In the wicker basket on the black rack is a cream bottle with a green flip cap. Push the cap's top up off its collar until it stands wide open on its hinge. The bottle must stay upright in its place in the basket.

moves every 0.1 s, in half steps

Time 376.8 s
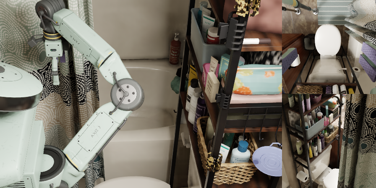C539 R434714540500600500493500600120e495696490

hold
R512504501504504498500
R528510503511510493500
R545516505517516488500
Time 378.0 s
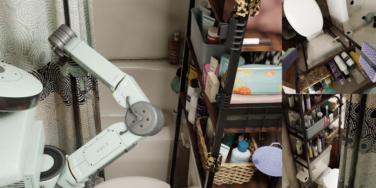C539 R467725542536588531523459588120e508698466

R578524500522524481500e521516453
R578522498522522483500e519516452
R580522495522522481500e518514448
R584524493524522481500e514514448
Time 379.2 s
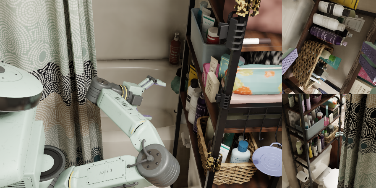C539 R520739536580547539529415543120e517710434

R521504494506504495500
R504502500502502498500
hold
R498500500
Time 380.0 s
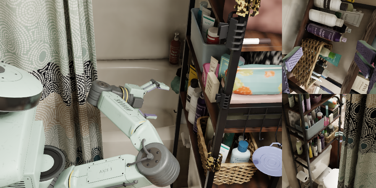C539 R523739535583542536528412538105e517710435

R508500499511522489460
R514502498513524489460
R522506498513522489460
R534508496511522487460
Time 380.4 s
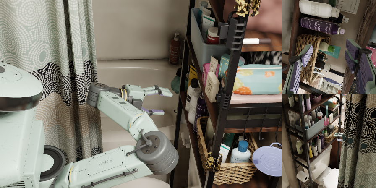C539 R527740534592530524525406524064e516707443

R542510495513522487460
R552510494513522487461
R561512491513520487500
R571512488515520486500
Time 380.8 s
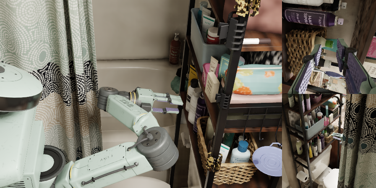C539 R539742533598519511518402511028e517708447

R575514486515520486500
R571514486513518487500
R561510487511514487500e510522503
R541506489507510491500
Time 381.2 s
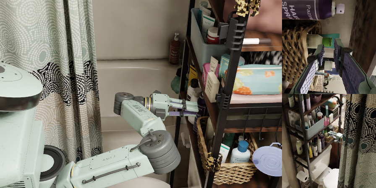C539 R553745530600509499509400501021e519712448

R518504496
R502500500
hold
hold
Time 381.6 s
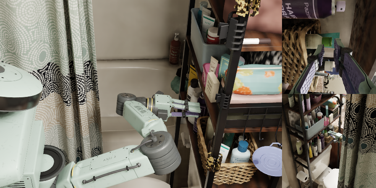C539 R554745530600508499508400500021e519713448

R512500499
R532500497
R544500495
R542502495
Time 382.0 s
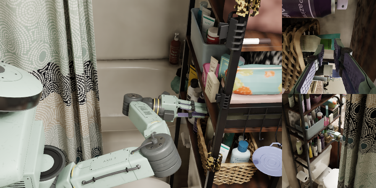C539 R561745529600508498508400500021e519713446

R530502497
R520500498
R510488499
R504472500
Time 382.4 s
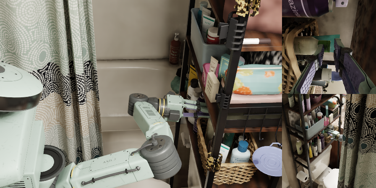C539 R565744529600508499508400500021e519713444

R504462500
R510462499
R514470498
R518474498
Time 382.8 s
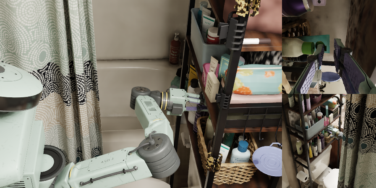C539 R567736528600508499508400500021e517710442

R520480498
R522486498
R522494498
R522500500
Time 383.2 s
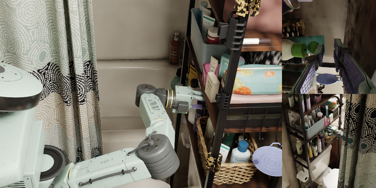C539 R572734528600508499508400500021e517709441

R520506498
R518510498
R514514498
R512516499
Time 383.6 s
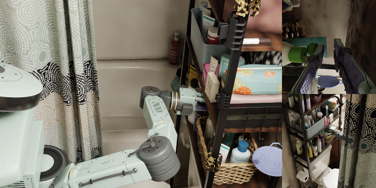C539 R575736527600508499508400500021e518710440

R508512499
hold
hold
R496500500
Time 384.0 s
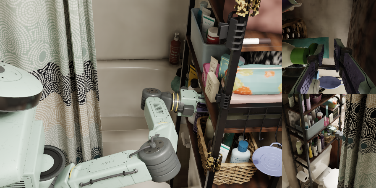C539 R576737527600508499508400500021e518711440

R484494502502500500500
R466488504
R446488506
R430494508500500500540
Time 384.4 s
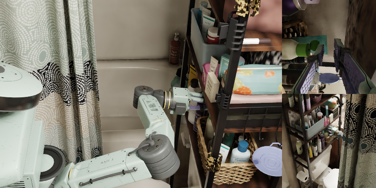C539 R567735528600508499508400499021e517709441

R420500509500498500540
R413504510500494500540
R407506510500492500540
R405508510500492500540
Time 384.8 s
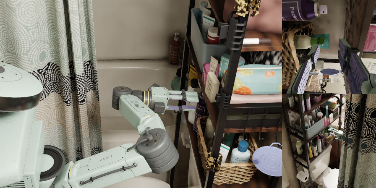C539 R548736530600508504508400500044e517708445

R413508510500492500540
R430506508500494500540
R462502504500496500540e494488515
R486500502500498500540
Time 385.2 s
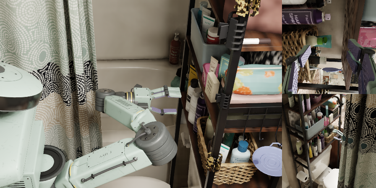C539 R536737532599508509508400500080e516706450

R500500498500500500540
R502502500500502500536
hold
hold
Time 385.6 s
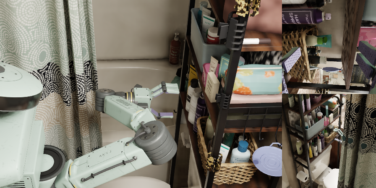C539 R536737532599508508508400500115e515706451

hold
hold
hold
hold
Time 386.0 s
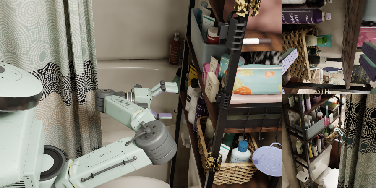C539 R536737532599508508508400500120e515706451

hold
hold
hold
hold
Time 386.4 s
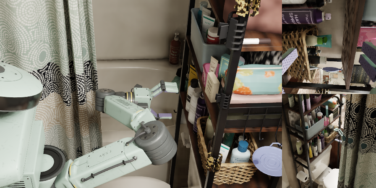C539 R536737532599508508508400500120e515706451

done
